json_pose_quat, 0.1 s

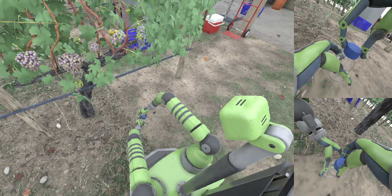R 699 -215 142, 0 0 -100, 50 87 0, 46, tips 13 11 147, 23 71 144, 6 71 144. L 691 -217 60, 11 -81 -57, -99 -14 0, 77, tips 15 6 144, 23 -84 145, 6 -87 145. Camera 29 299 1438, 51 -40 -76, -56 -83 6
{"right": {"position": [0.699, -0.215, 0.142], "rotation": [0.002, 0.256, 0.967, 0.000], "gripper": 0.046, "thumb": [0.013, 0.011, 0.147], "index": [0.023, 0.071, 0.144], "middle": [0.006, 0.071, 0.144]}, "left": {"position": [0.691, -0.217, 0.060], "rotation": [0.304, 0.668, -0.583, 0.349], "gripper": 0.077, "thumb": [0.015, 0.006, 0.144], "index": [0.023, -0.084, 0.145], "middle": [0.006, -0.087, 0.145]}}

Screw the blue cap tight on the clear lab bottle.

{"right": {"position": [0.697, -0.213, 0.142], "rotation": [0.002, 0.456, 0.890, -0.001], "gripper": 0.031, "thumb": [0.016, 0.034, 0.148], "index": [0.021, 0.054, 0.139], "middle": [0.006, 0.062, 0.141]}, "left": {"position": [0.690, -0.217, 0.060], "rotation": [0.303, 0.669, -0.582, 0.349], "gripper": 0.061, "thumb": [0.015, -0.013, 0.147], "index": [0.021, -0.065, 0.141], "middle": [0.006, -0.076, 0.143]}}
